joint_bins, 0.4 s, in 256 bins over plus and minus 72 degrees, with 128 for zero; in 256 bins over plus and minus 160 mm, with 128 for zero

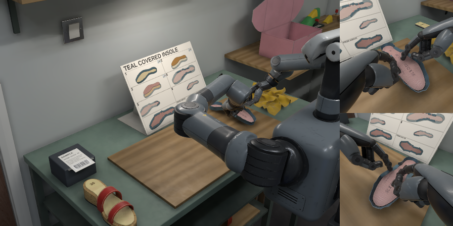R joints 50 102 -65 103 138 -46 -15, 503 -374 57, -24 42 -88, 94 33 -10, 0, tips 35 77 94, 30 112 120, 6 40 64, -13 38 59. L joints 87 12 -76 71 -116 52 -96, 498 -284 63, -18 -44 -88, -98 19 11, 0, tips 35 -77 95, 29 -110 121, 6 -40 65, -13 -38 59. Torso joints 571. Base. Camera -292 918 887, 61 -61 -50, -70 -71 1

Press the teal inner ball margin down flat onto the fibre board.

128 128 128 128 128 128 128 0 128 128 128 128 128 128 128 128 128 128 128 128 128 127 127 127 128 127 128 0 128 128 128 128 128 128 128 128 128 128 128 128 128 128 128 128
